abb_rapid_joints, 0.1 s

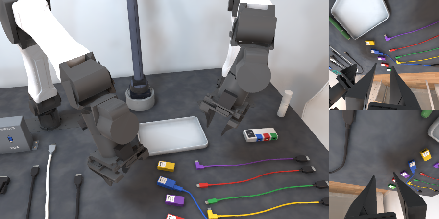R joints 33 15 95 51 86 -6, 373 -93 86, 24 22 -95, -63 78 3, 44. L joints 20 0 97 66 72 -16, 328 156 157, 15 -39 -91, 65 73 -21, 36. Camera 788 -53 615, -76 14 -64, 17 98 0
T_ROB_R: MoveAbsJ [32.5,14.9,95.3,51.0,86.5,-5.7], vmax, fine, tool0;
T_ROB_R: g_MoveTo 44.1;
T_ROB_L: MoveAbsJ [20.4,0.1,97.0,65.8,71.7,-16.1], vmax, fine, tool0;
T_ROB_L: g_MoveTo 36.0;

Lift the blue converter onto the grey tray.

T_ROB_R: MoveAbsJ [37.2,14.9,97.9,44.2,86.1,-7.3], vmax, fine, tool0;
T_ROB_L: MoveAbsJ [18.9,0.1,97.8,63.9,67.0,-24.4], vmax, fine, tool0;
